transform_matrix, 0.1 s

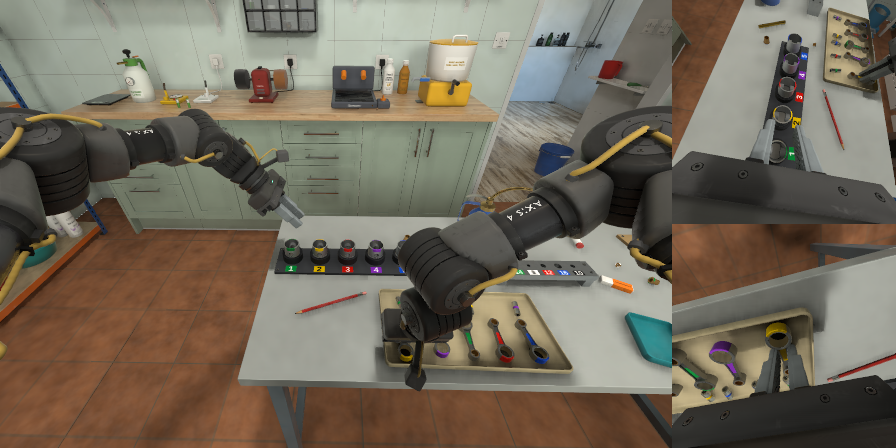R 455 -103 843, 34 3 -94, -6 100 1, 11. L 678 148 960, 2 -64 -77, -100 -4 0, 26. Base. Camera 137 7 1370, 79 7 -61, 8 -100 0
right matrix: -0.938 -0.064 0.341 0.455 -0.059 0.998 0.027 -0.103 -0.342 0.006 -0.940 0.843; gripper: 0.011
left matrix: 0.033 -0.999 0.025 0.678 -0.766 -0.041 -0.641 0.148 0.642 0.002 -0.767 0.960; gripper: 0.026
base: 0.000 0.000 0.000

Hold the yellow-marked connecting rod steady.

right matrix: -0.935 -0.034 0.353 0.457 -0.028 0.999 0.022 -0.100 -0.354 0.011 -0.935 0.865; gripper: 0.006
left matrix: 0.032 -0.999 0.025 0.678 -0.766 -0.041 -0.641 0.148 0.642 0.002 -0.767 0.960
